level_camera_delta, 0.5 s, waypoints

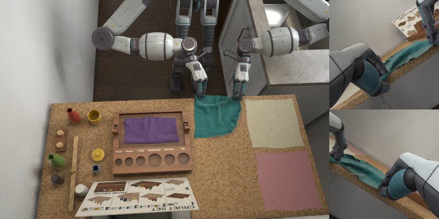R 228 1193 622, 13 80 -58, 14 -60 -79, 0, tips 21 48 154, 30 62 154, 6 62 155. L 415 1210 628, -7 79 -60, 9 61 79, 24, tips 21 -38 153, 30 -80 155, 6 -85 154. Base. Camera 1214, 3 91 41, 100 -3 0

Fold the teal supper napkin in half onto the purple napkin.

R500501500500500500500t502517494i499492497m500495498 L504498494500500500480t501489497i500510497m500506499 B500500500
